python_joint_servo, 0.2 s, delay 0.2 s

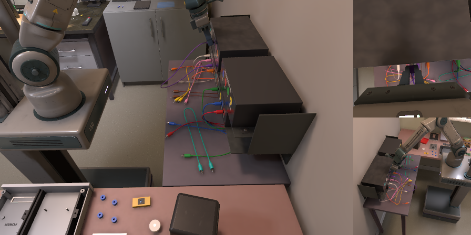R joints -24 34 14 96 -35 37 -120, 583 302 1025, 37 0 -93, 1 -100 1, 11. Torso joints 580. Base. Camera 476 -540 1427, -4 71 -70, 100 1 -4
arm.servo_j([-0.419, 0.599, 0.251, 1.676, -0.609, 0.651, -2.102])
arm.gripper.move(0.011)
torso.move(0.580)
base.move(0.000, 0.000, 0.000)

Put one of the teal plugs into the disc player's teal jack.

arm.servo_j([-0.428, 0.586, 0.240, 1.697, -0.624, 0.621, -2.079])
arm.gripper.move(0.026)
base.move(0.000, 0.000, -0.001)
